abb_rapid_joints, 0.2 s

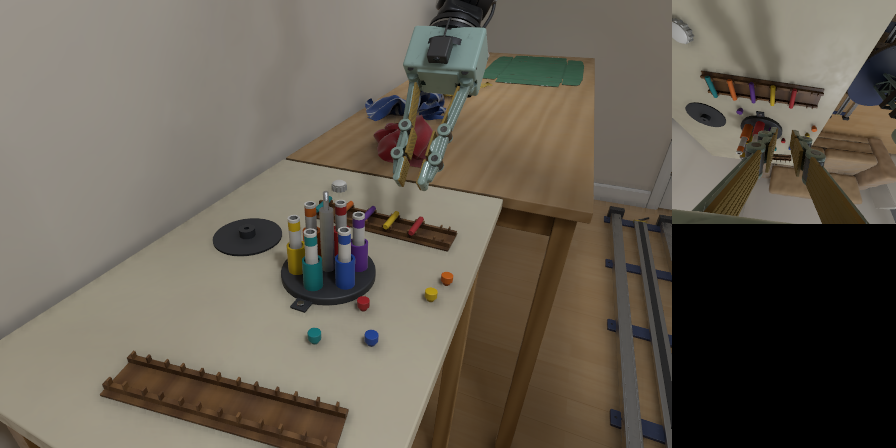R joints 34 50 102 40 62 27, 686 -207 119, 1 68 -73, -100 1 0, 26. Torso joints 147. Camera 497 432 407, 40 -77 -50, -89 -45 -2
MoveAbsJ [33.8,49.9,102.0,40.3,62.3,26.7], vmax, fine, tool0;
g_MoveTo 26.4;
Set_torso [146.9];

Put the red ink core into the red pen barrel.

MoveAbsJ [37.0,53.3,98.7,39.2,64.5,25.1], vmax, fine, tool0;
